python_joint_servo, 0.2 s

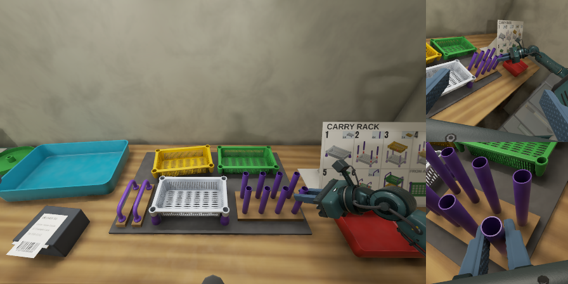R joints -1 54 -7 114 -110 50 -21, 468 -271 893, 59 49 -64, 64 -77 0, 19. L joints -13 40 72 142 -48 89 -6, 236 273 1182, 49 -83 -25, -81 -55 22, 110. Torso joints 408. Base. Head 0 36. Camera 117 0 1352, 81 0 -59, 0 -100 0
right.servo_j([-0.020, 0.950, -0.127, 1.995, -1.916, 0.865, -0.371])
right.gripper.move(0.019)
left.servo_j([-0.228, 0.700, 1.252, 2.473, -0.832, 1.553, -0.097])
left.gripper.move(0.110)
torso.move(0.408)
base.move(0.000, 0.000, 0.000)
head.move(0.000, 0.631)

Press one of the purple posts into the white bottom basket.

right.servo_j([-0.020, 0.951, -0.127, 1.996, -1.917, 0.865, -0.370])
right.gripper.move(0.010)
head.move(0.001, 0.631)
